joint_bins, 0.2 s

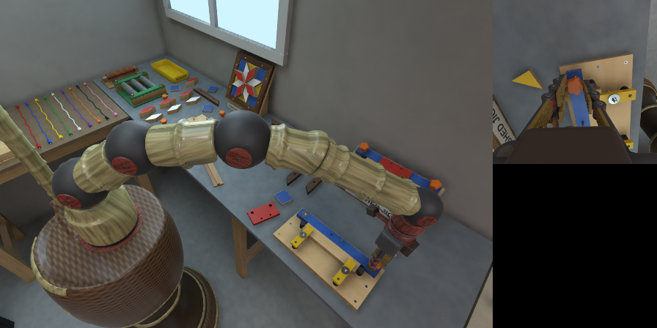R joints 54 53 15 49 0 62 48, 499 -645 73, 0 0 -100, -98 21 0, 29. Torso joints 249. Base. Camera 2 -594 820, 51 48 -71, 68 -74 -1

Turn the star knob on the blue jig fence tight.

129 129 127 127 130 130 206 37 128 128 128 128
